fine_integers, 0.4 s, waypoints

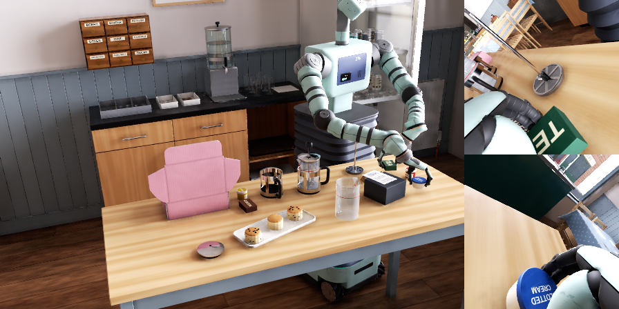R 607 -144 46, 8 5 -100, 86 51 9, 44, tips 13 9 104, 18 67 106, 3 65 105. L 415 -98 46, 1 0 -100, 56 83 0, 44, tips 13 -11 104, 18 -67 105, 3 -67 105. Base. Camera 1656 -1641 897, -79 48 -38, 53 84 -6
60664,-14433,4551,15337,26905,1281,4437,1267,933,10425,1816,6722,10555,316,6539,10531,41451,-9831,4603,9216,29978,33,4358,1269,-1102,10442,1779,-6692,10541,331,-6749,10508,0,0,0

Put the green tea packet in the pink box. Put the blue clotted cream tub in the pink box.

53090,-17890,15756,14091,27635,1265,2937,1293,1761,10357,1791,6227,10530,325,6264,10490,40907,1796,15047,1845,31370,37,2896,1292,-1914,10348,1757,-6192,10430,333,-6427,10450,-3,-3,1
